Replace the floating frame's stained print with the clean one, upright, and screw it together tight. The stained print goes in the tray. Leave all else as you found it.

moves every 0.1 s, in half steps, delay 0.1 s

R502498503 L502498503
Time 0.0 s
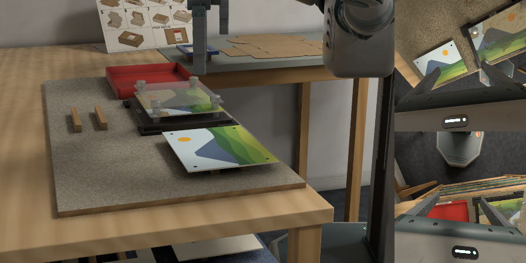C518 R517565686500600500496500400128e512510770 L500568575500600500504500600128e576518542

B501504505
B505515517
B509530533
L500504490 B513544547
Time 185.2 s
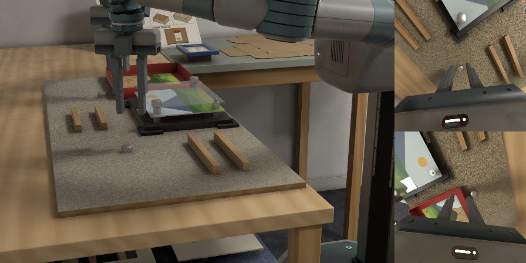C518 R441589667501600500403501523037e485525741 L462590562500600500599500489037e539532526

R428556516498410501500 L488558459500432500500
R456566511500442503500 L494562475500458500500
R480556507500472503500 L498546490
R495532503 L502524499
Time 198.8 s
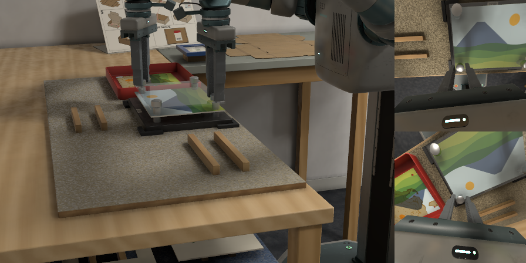C518 R461593644500600500478500402032e481530726 L509593604500600500456500590032e546503531

R501498502500362500500 L500496500500362500500
R503498500500402500500 L503496500500402500500
R503498500500446500500
L503498500
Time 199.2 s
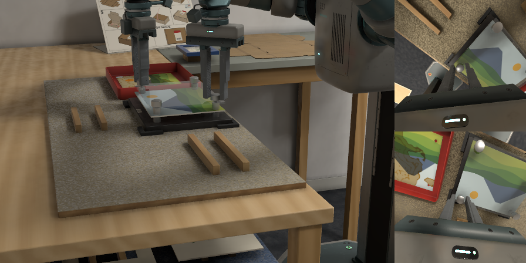C518 R461593644500600500546500411032e481532726 L509593604500600500408500540032e548497534

R502498499500494500485 L503500500500494500485
hold
hold
hold
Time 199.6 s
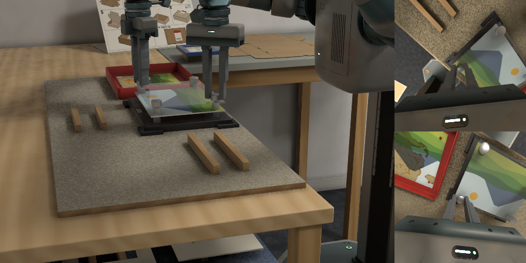C518 R461593644500600500550500414024e481532726 L509593604500600500406500535024e548496534

R501498502500512500500 L503498500500512500500
R501498502500552500500 L503500500500552500500
R501498502500596500504 L503500500500596500500
R501498502500628500500 L503500500500628500500e488540484
R501498502501642502500 L503500500500642500500
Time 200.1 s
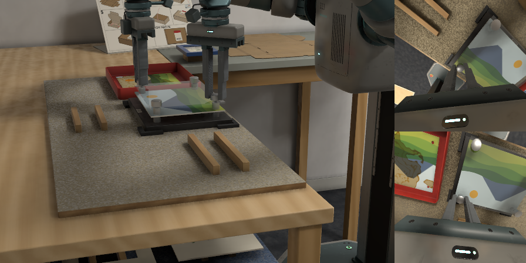C518 R461593644500600500529500404024e481532726 L509593604500600500417500555024e548498533

R501498502501646502500e503480498 L501500502500646500500
R501498502500648500500 L501500502500648500500
R501498502500648500500 L501500502500648500500e488540486
R501498502500648500500 L501500502500648500500
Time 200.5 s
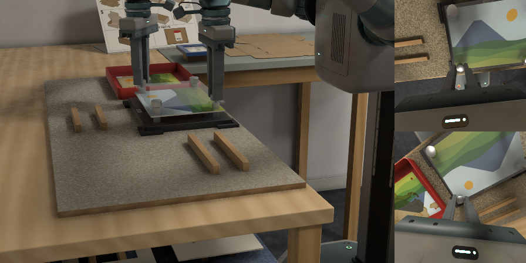C518 R461593644500600500451500413024e481529727 L509593604500600500483500598024e546505531

R501498502500648500500 L501500502500648500500
R501498502502648499500 L501500502500648500500e490538490
R501498502502650499500 L501500502500648500500
R501498502500650500500 L501500502500648500500
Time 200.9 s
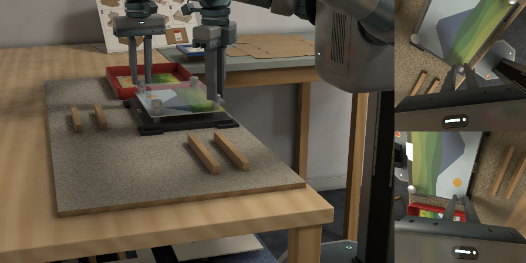C518 R461593644500600500403500477024e482527727 L509593604500600500561500579024e544511528

R503498500500648500500e504478495 L501500502500648500500e491534491
R503498500500648500500 L501500502500648500500
R503498500500648500500 L501500502500650500500
R503498500500648500500 L501500502500650500500e494532492
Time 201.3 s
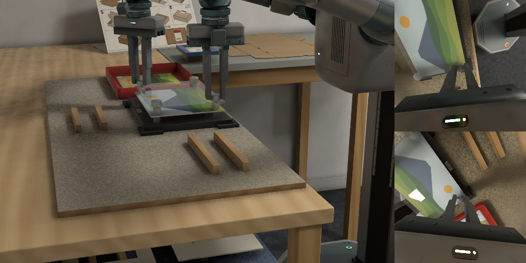C518 R461593644500600500418500557024e483523726 L509593604500600500600500507024e543516527

R504498502500648500500 L502500503500648500500
R504498502500648500500e506476491 L502500503500648500500
R504498502500648500500 L502500503500648500500
R503498500500648500500 L502500503500648500500e492530499
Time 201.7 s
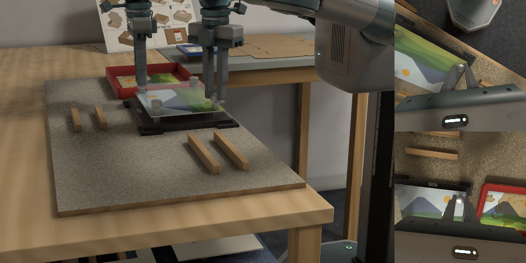C518 R461593644500600500488500599024e483520726 L509593604500600500572500431024e542521526

R503498500500648500500 L504500502500648500500
R503498500500648500500 L503500500499648498500
R503498500500648500500 L503500500499648498500e493528497
R503498500500638500500 L503500500499638498500
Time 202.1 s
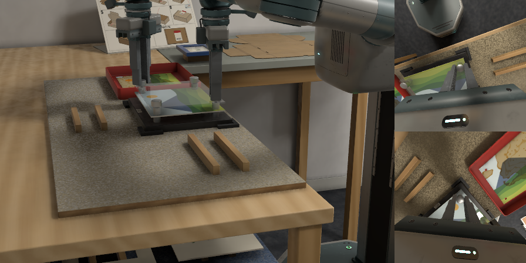C518 R461593644500600500565500576024e485515725 L509593604499600500497500400024e541525526

R503498500500598500500 L503500500500598500500
R503498500500554500500 L503498500500554500500
hold
hold
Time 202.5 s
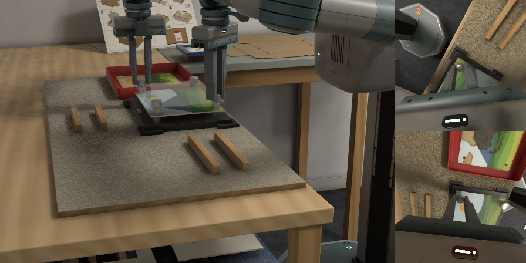C518 R461593644500600500597500524024e486512724 L509593604500600500440500420024e541528525

hold
R503498500500500500510 L503498500500500500510
R503498500500500500508 L503498500500500500508
hold
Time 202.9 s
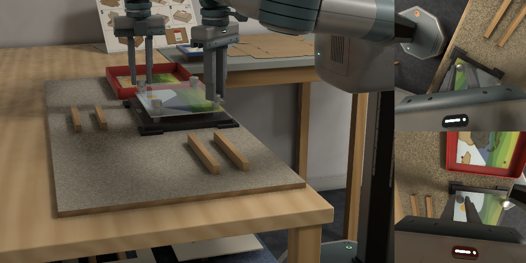C518 R461593644500600500598500522034e486512724 L509593604500600500438500422034e541528525

R501498502500470500500 L501500502500470500500
R501498502500426500500e494516499 L501500502500426500500e500488503
R501498502500386500500 L501498502500386500500
R503498500500364500500 L501498502500364500500
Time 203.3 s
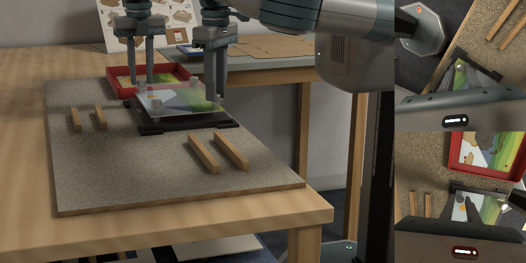C518 R461593644500600500594500535032e486512724 L509593604500600500450500414032e541528525

R501500502500356500500 L501498502500354500500e503474505
R501498502500352500500 L501498502500352500500
R501498502500352500500 L503498500500352500500
R501498502500352500500e493526500 L504498502500352500500e505474504
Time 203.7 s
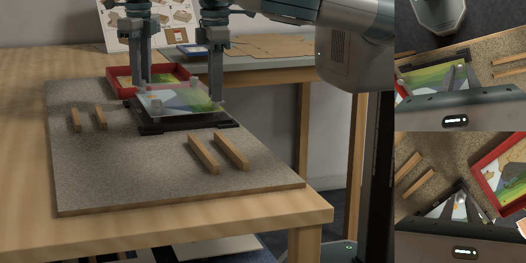C518 R461593644500600500541500591032e484517725 L509593604500600500526500403032e542524526

R503498500500352500500 L503498500500352500500
R503498500500352500500 L501498502500352500500
R501498502500352500500 L503498500500352500500e506472505
R501500502499352498500 L501498502500352500500
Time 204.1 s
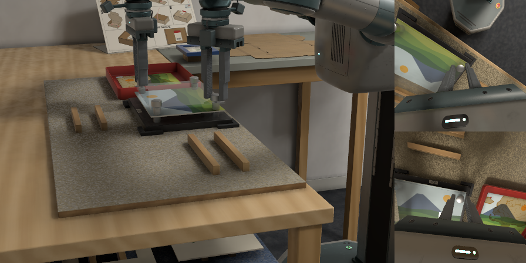C518 R461593644500600500460500592032e483521726 L509593604500600500589500454032e543519526

R501500502499352498500e494522499 L503498500500352500500
R503498500500352500500 L501498502500352500500
R503498500498352501500 L503498500500352500500e506470508
R503498500498352501500 L503498500500352500500
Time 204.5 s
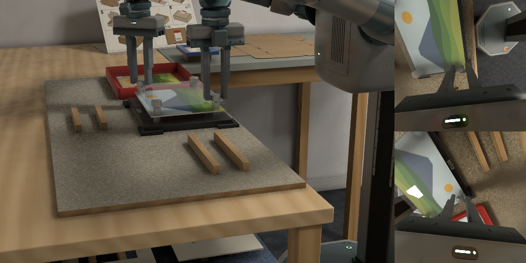C518 R461593644500600500405500532032e482524726 L509593604500600500594500535032e544514527

R500498500500352500500 L503498500500352500500
R501498502500352500500 L501498502500352500500e505466514
R503498500500352500500 L500498500500352500500
R503498500500352500500 L500498500500352500500
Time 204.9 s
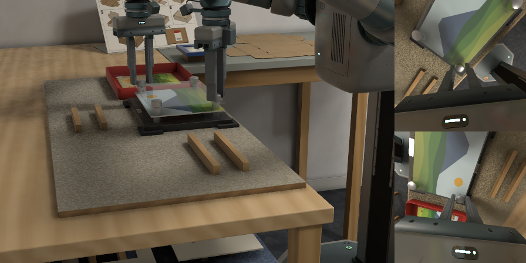C518 R461593644500600500413500451032e482528726 L509593604500600500537500593032e545509529

R503498500500350500500e497516495 L503498500500352500500e508464514
R501500502500352500500 L503498500500352500500
R500498500500352500500 L503498500500352500500
R501498502500352500500 L501498502500352500500e507462520
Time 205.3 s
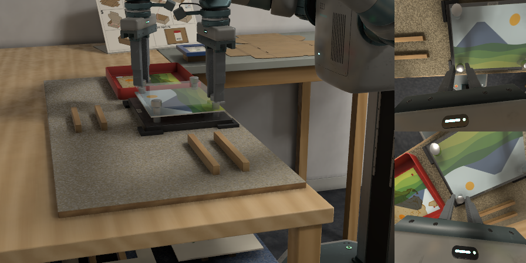C518 R461593644500600500478500402032e481530726 L509593604500600500456500590032e546503531

R503498500500380500500 L501498502500380500500
R503498500500426500500 L501498502500424500500
hold
R503498500501490502485 L503498500500490500485
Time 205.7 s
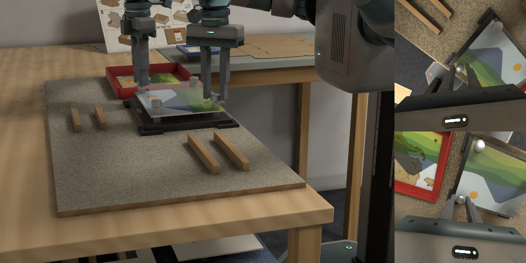C518 R461593644500600500546500411032e481533726 L509593604500600500408500540032e548497534

hold
hold
hold
hold
R503498500500528500504 L503498500500528500500
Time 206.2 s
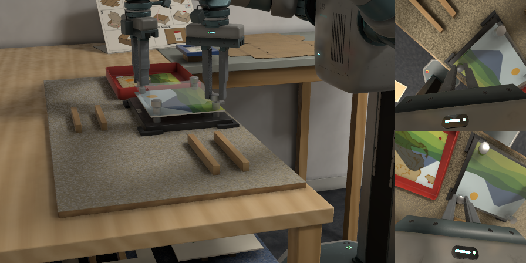C518 R461593644500600500550500413024e481533726 L509593604500600500407500536024e548497534

R503498500500574500500e502490499 L503498500500574500500
R503498500500614500500 L503498500500614500500
R501498502500638500500 L503498500500638500500e490540483
R501498502500644500500 L501498502500644500500
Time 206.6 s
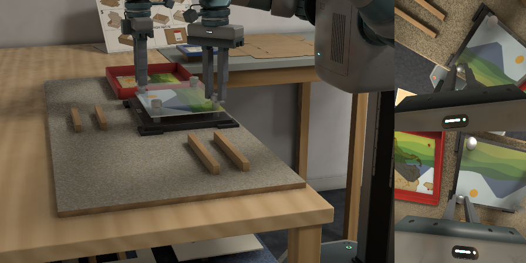C518 R461593644500600500521500402024e481531726 L509593604500600500422500563024e547500533

R501498502500648500500 L501498502500648500500
R501498502500648500500 L501498502500648500500e490540485
R501498502500648500500 L501498502500648500500
R503498500500648500500e503482498 L501498502500648500500
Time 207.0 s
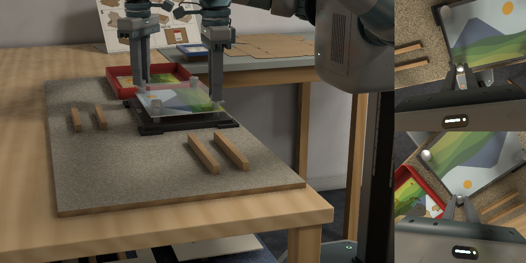C518 R461593644500600500442500418024e481529726 L509593604500600500493500600024e546506530

R503498500500648500500 L501498502500648500500
R503498500500648500500 L501498502500648500500e490536490
R503498500500648500500 L501498502500648500500
R503498500500648500500 L501498502500648500500
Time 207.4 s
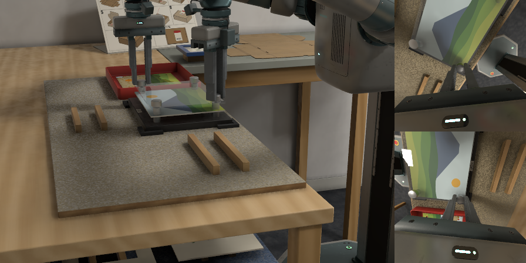C518 R461593644500600500401500488024e482526726 L509593604500600500569500572024e544512528

R503498500500648500500 L501498502500648500500e492530496
R503498500500648500500 L502498503500648500500
R503498500500648500500e505478494 L502498503500648500500
R503498500500648500500 L502498503500648500500
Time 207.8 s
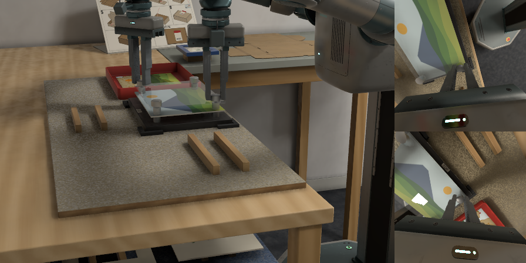C518 R461593644500600500424500565024e483523726 L509593604500600500600500497024e543517527

R503498500500648500500 L502498503499650498500
R503498500500650500500 L502498503499650498500e490530497
R503500500500650500500 L502498503499648498500
R503498500500648500500 L504498502502648499500
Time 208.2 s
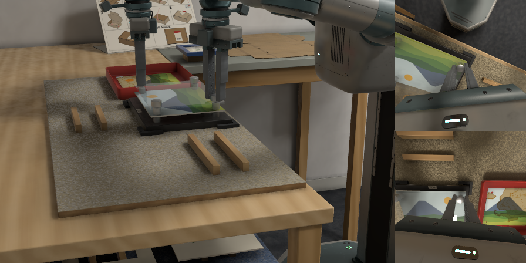C518 R461593644500600500498500600024e484519726 L509593604500600500564500424024e542522526

R503498500500648500500e507474490 L504498502502648499500e493528497
R503498500500648500500 L504498502500648500500
R503500500500648500500 L504498502500648500500
R503498500500620500500 L504498502500620500500
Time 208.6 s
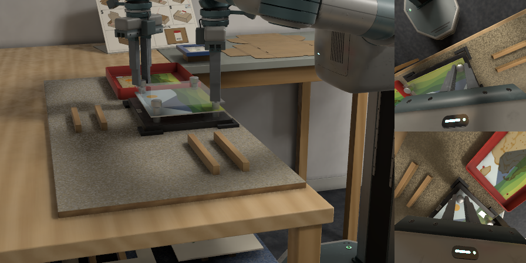C518 R461593644500600500573500569024e485515725 L509593604500600500487500401024e541526526

R503498500500574500500 L503498500499574498500
L503498500499534498500
hold
hold
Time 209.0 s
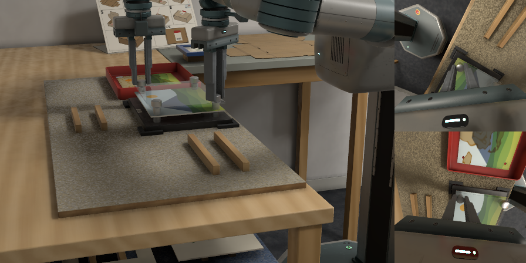C518 R461593644500600500597500523024e486512724 L509593604500600500439500421024e540529525

hold
R503498500500500500510 L503498500500500500510
R503498500500500500508 L503498500500500500508
hold
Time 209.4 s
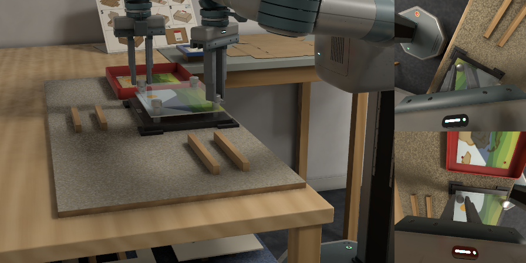C518 R461593644500600500598500522034e486512724 L509593604500600500438500422029e540529526

hold
R501500502500490500500 L501498502500490500500e500494503
R501500502500450500500 L501498502500450500500e503488500
R501498502500406500500 L501498502500404500500
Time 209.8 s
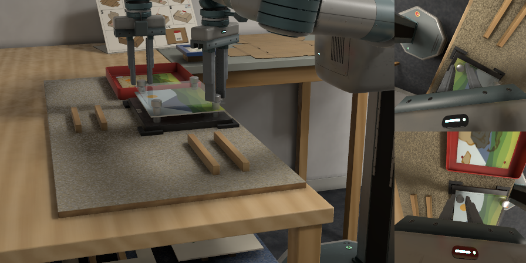C518 R461593644500600500597500523032e486512724 L509593604500600500439500421032e540529526

R501498502500372500500 L503498500500372500500
R501498502500358500500e491528501 L503498500500358500500e504476502
R501498502500354500500 L503498500500354500500
R503498500500352500500 L503498500498352501500
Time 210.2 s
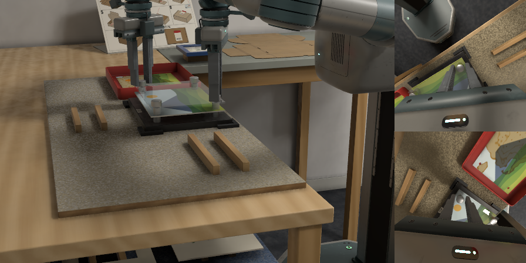C518 R461593644500600500567500574032e485516725 L509593604500600500494500400032e541526526

R503498500500352500500 L501498502498352501500e506474501
R503498500500352500500 L501498502500352500500
R501498502500352500500 L501498502500352500500
R501498502499352498500e493524500 L503498500500352500500e506472505
